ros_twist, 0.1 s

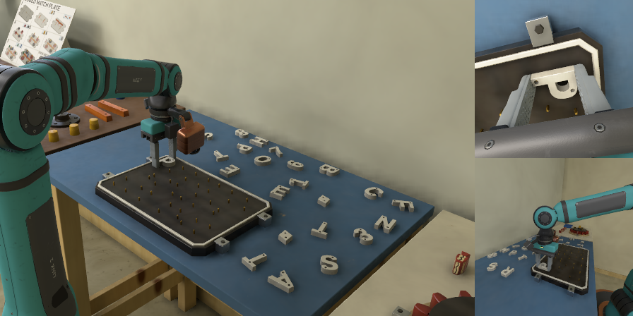R 570 18 36, 0 0 -100, 92 -39 0, 47. Camera -517 -557 652, 85 29 -44, 34 -94 4

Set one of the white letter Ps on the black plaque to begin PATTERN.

twist: {linear: {x: 0.001, y: 0.001, z: -0.008}, angular: {x: 0.00, y: 0.00, z: 0.00}}
gripper: {position: 0.058}
